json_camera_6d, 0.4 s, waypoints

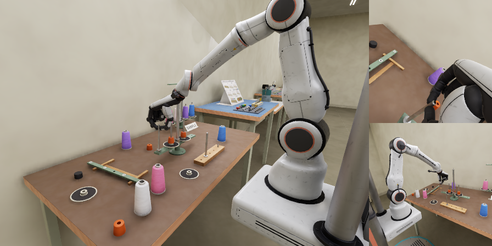R -127 34 928, -10 95 30, -90 -21 39, 0, tips 25 52 154, 27 77 157, 9 64 89, -14 61 80, -31 60 72. Base. Camera 458, 3 -96 -27
{"arm": {"position": [-0.127, 0.034, 0.928], "rotation": [-0.433, 0.233, -0.871, -0.896, -0.215, 0.388], "gripper": 0.000, "thumb": [0.025, 0.052, 0.154], "index": [0.027, 0.077, 0.157], "middle": [0.009, 0.064, 0.089], "ring": [-0.014, 0.061, 0.080], "little": [-0.031, 0.060, 0.072]}, "base": [0.000, 0.000, 0.000]}

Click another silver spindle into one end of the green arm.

{"arm": {"position": [-0.126, 0.028, 0.926], "rotation": [-0.433, 0.233, -0.871, -0.896, -0.215, 0.388], "gripper": 0.000, "thumb": [0.026, 0.063, 0.150], "index": [0.028, 0.066, 0.151], "middle": [0.009, 0.064, 0.090], "ring": [-0.014, 0.062, 0.079], "little": [-0.030, 0.060, 0.073]}, "base": [0.000, 0.000, 0.000]}
